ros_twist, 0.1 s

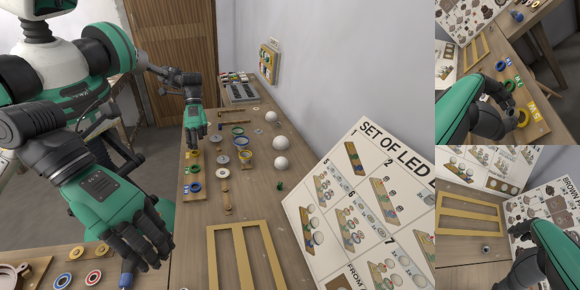R 573 -240 981, 0 0 -100, 100 0 0, 96, tips 15 -12 123, 21 106 124, 4 106 125, -13 107 122, -28 104 102. L 415 147 864, 0 -1 -100, -53 85 -1, 14, tips 15 -33 124, 24 -62 125, 7 -63 125, -10 -43 56, -22 -42 51. Base. Camera 797 -351 1297, -40 71 -58, 89 46 -6

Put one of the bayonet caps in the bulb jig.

right_twist: {linear: {x: 0.000, y: 0.000, z: 0.000}, angular: {x: 0.00, y: 0.00, z: 0.00}}
right_gripper: {position: 0.096}
right_thumb: {thumb_x: 0.000, thumb_y: 0.000, thumb_z: 0.000}
right_index: {index_x: 0.000, index_y: 0.000, index_z: 0.000}
right_middle: {middle_x: 0.000, middle_y: 0.000, middle_z: 0.000}
right_ring: {ring_x: 0.000, ring_y: 0.000, ring_z: 0.000}
right_little: {little_x: 0.000, little_y: 0.000, little_z: 0.000}
left_twist: {linear: {x: 0.001, y: -0.001, z: 0.003}, angular: {x: 0.00, y: 0.00, z: 0.00}}
left_gripper: {position: 0.000}
left_thumb: {thumb_x: 0.000, thumb_y: 0.000, thumb_z: 0.000}
left_index: {index_x: 0.000, index_y: 0.000, index_z: 0.000}
left_middle: {middle_x: 0.000, middle_y: 0.000, middle_z: 0.000}
left_ring: {ring_x: 0.000, ring_y: 0.000, ring_z: 0.000}
left_little: {little_x: 0.000, little_y: 0.000, little_z: 0.000}
cmd_vel: {linear: {x: 0.000, y: 0.000}, angular: {z: 0.00}}
